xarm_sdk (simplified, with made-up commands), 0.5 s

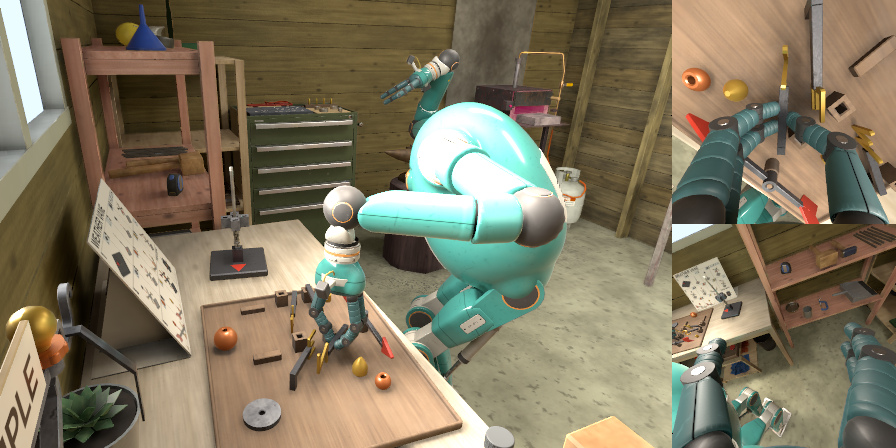R 285 -294 361, 70 51 -50, 48 -85 -21, 126, tips 0 -75 146, 12 74 147, -12 74 147. L 202 627 43, 1 13 -99, 99 -16 -1, 4, tips 0 10 145, 12 -12 146, -12 -11 147. Base. Camera 20 1261 525, 26 -89 -37, -96 -29 2
right.set_servo_cartesian([285.4, -294.4, 360.9, -157.4, -57.4, 10.1])
right.set_gripper_position(850)
right.move_thumb(0.0, -74.9, 145.6)
right.move_index(11.5, 73.6, 146.7)
right.move_middle(-11.5, 73.6, 146.7)
left.set_servo_cartesian([201.7, 627.2, 43.5, -179.5, -7.3, 80.5])
left.set_gripper_position(26)
left.move_thumb(0.0, 9.5, 145.1)
left.move_index(11.5, -11.6, 146.3)
left.move_middle(-11.5, -11.2, 146.7)
base.move(0.0, 0.0, 0.0)

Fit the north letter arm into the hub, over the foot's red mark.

right.set_servo_cartesian([285.4, -294.7, 360.8, -157.4, -57.4, 10.1])
left.set_servo_cartesian([224.8, 610.5, 104.0, -187.5, -12.9, 84.8])
left.set_gripper_position(0)
left.move_thumb(0.0, -11.0, 133.9)
left.move_index(11.5, 3.6, 139.6)
left.move_middle(-11.5, 6.0, 138.9)
base.move(-0.1, -0.2, 0.0)
